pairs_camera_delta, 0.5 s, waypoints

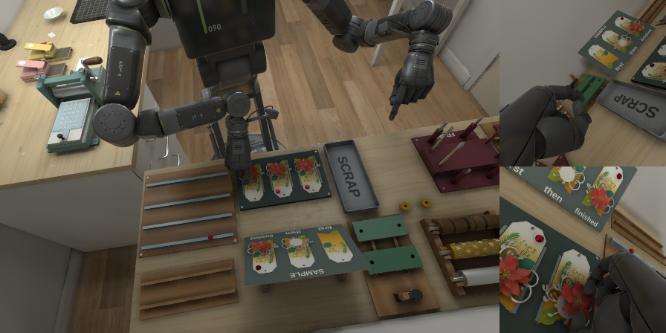R -9 16 830, 9 50 86, -3 86 -50, 14, tips 17 26 107, 17 66 108, 6 44 66, -10 41 59, -22 40 54. L 410 -170 734, 0 71 70, 32 -67 67, 0, tips 33 -78 94, 29 -110 122, 6 -40 64, -10 -38 59, -22 -38 55. Base. Camera 747, -9 -50 -86

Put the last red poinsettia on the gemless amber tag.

R: position x=+2 y=+8 z=+13 rotation rx=-1.4 ry=-3.3 rz=+1.3 grip=-3 thumb thumb_x=+0 thumb_y=+1 thumb_z=-1 index index_x=+1 index_y=-4 index_z=-2 middle middle_x=+0 middle_y=+0 middle_z=+0 ring ring_x=+0 ring_y=-1 ring_z=+1 little little_x=+0 little_y=+0 little_z=+0 | L: position x=+0 y=+0 z=+0 thumb thumb_x=+0 thumb_y=+0 thumb_z=+0 index index_x=+0 index_y=+0 index_z=+0 middle middle_x=+0 middle_y=+0 middle_z=+0 ring ring_x=+0 ring_y=+0 ring_z=+0 little little_x=+0 little_y=+0 little_z=+0 | base forward=+0 left=+0 turn_left=+0.0
